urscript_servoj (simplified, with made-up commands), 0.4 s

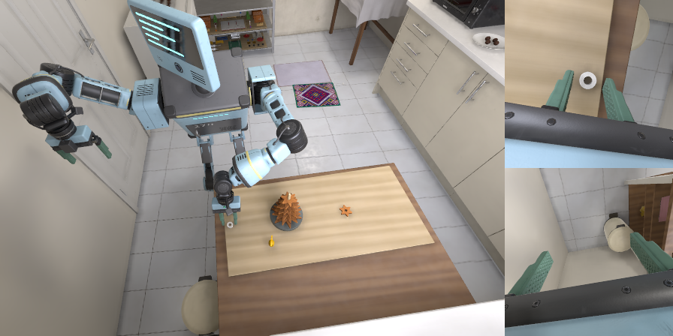R joints 28 126 27 101 130 -102 25, 392 -407 1152, 0 0 -100, 0 100 0, 110. L joints 130 12 -113 95 -106 64 83, 559 10 812, 37 -4 -93, -11 -99 0, 42. Torso joints 344. Base. Camera 973 90 1769, -57 5 -82, 16 99 -5
right: servoj([0.4892, 2.1960, 0.4792, 1.7639, 2.2758, -1.7737, 0.4437])
right: rq_move(0)
left: servoj([2.2747, 0.2127, -1.9698, 1.6636, -1.8478, 1.1213, 1.4510])
left: rq_move(157)
set_torso([0.344])
set_base([0.000, 0.000, 0.0000])

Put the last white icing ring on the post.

left: servoj([2.2392, 0.2020, -1.9857, 1.6463, -1.8832, 1.1033, 1.4643])
